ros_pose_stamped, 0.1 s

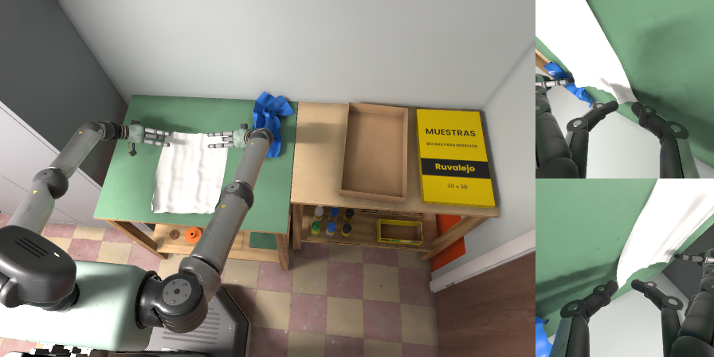R 788 -173 840, 34 71 -62, -48 70 53, 18, tips 0 -19 144, 23 103 129, 0 17 146, -23 100 132. L 785 129 835, 34 -70 -63, 48 70 -53, 18, tips 0 19 145, 23 -103 129, 0 -17 147, -23 -103 129. Base. Camera 2 -504 2150, 42 10 -90, 10 -99 -6
right_pose: {position: {x: 0.7880, y: -0.1729, z: 0.8396}, orientation: {x: -0.170, y: 0.884, z: 0.350, w: 0.258}}
right_gripper: {position: 0.0182}
right_thumb: {thumb_x: 0.0000, thumb_y: -0.0190, thumb_z: 0.1444}
right_index: {index_x: 0.0230, index_y: 0.1026, index_z: 0.1290}
right_middle: {middle_x: 0.0000, middle_y: 0.0169, middle_z: 0.1464}
right_ring: {ring_x: -0.0230, ring_y: 0.1000, ring_z: 0.1315}
left_pose: {position: {x: 0.7847, y: 0.1286, z: 0.8355}, orientation: {x: 0.170, y: 0.886, z: -0.348, w: 0.257}}
left_gripper: {position: 0.0180}
left_thumb: {thumb_x: 0.0000, thumb_y: 0.0189, thumb_z: 0.1448}
left_index: {index_x: 0.0230, index_y: -0.1026, index_z: 0.1291}
left_middle: {middle_x: 0.0000, middle_y: -0.0168, middle_z: 0.1466}
left_ring: {ring_x: -0.0230, ring_y: -0.1030, ring_z: 0.1288}
base: {forward: 0.0000, left: 0.0000, turn_left: 0.000}

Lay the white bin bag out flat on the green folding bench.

right_pose: {position: {x: 0.7851, y: -0.1835, z: 0.8455}, orientation: {x: -0.185, y: 0.884, z: 0.341, w: 0.261}}
right_gripper: {position: 0.0243}
right_thumb: {thumb_x: 0.0000, thumb_y: -0.0231, thumb_z: 0.1444}
right_index: {index_x: 0.0230, index_y: 0.1030, index_z: 0.1286}
right_middle: {middle_x: 0.0000, middle_y: 0.0214, middle_z: 0.1463}
right_ring: {ring_x: -0.0230, ring_y: 0.1031, ring_z: 0.1285}
left_pose: {position: {x: 0.7824, y: 0.1416, z: 0.8415}, orientation: {x: 0.185, y: 0.885, z: -0.340, w: 0.260}}
left_gripper: {position: 0.0231}
left_thumb: {thumb_x: 0.0000, thumb_y: 0.0224, thumb_z: 0.1448}
left_index: {index_x: 0.0230, index_y: -0.1030, index_z: 0.1294}
left_middle: {middle_x: 0.0000, middle_y: -0.0208, middle_z: 0.1466}
left_ring: {ring_x: -0.0230, ring_y: -0.1031, ring_z: 0.1291}
base: {forward: 0.0001, left: 0.0000, turn_left: 0.000}
